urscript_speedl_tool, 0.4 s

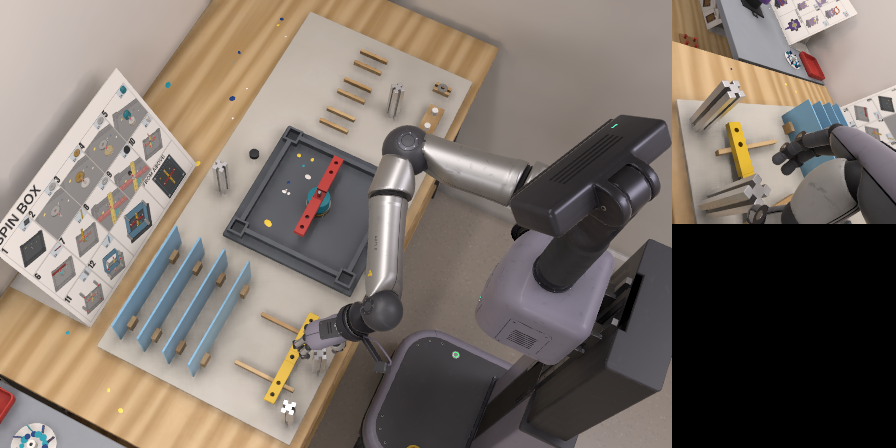R 61 1467 408, 0 100 0, -100 0 -9, 40, tips 13 13 104, 20 65 106, 5 65 105, -9 34 55. Base. Camera 1608, 6 91 41, 100 -6 0

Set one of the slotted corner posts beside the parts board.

speedl(in_tool([-0.003, 0.000, 0.069, 0.00, 0.00, 0.03]), a=5)
rq_move(129)
set_thumb([0.000, 0.000, 0.000])
set_index([0.000, 0.000, 0.000])
set_middle([0.000, 0.000, 0.000])
set_ring([0.000, 0.000, 0.000])
set_base([0.000, 0.000, 0.000])
